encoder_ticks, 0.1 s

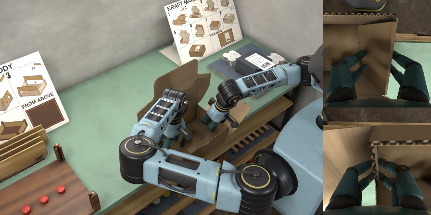R joints 68 33 -86 107 -125 82 163, 475 -79 827, 28 1 -96, -2 100 0, 0, tips 18 -6 130, 19 7 130, -19 4 131, -19 -8 130. L joints 87 36 -100 98 -94 80 154, 471 123 858, 0 0 -100, -2 100 0, 48, tips 19 32 131, 19 -32 131, -19 -32 131, -19 32 131. Torso joints 666. Base. Camera -136 660 1808, 57 -46 -69, -63 -78 0
2820,2429,1070,3262,620,2984,3908,0,18,-6,130,19,7,130,-19,4,131,-19,-8,130,3041,2455,915,3165,980,2954,3799,48,19,32,131,19,-32,131,-19,-32,131,-19,32,131,666,0,0,2048

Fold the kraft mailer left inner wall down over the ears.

2820,2428,1069,3259,620,2983,3907,0,18,20,114,19,-31,101,-19,-36,96,-19,33,94,3039,2456,915,3166,978,2951,3800,46,19,30,131,19,-31,131,-19,-32,131,-19,30,130,665,0,0,2048
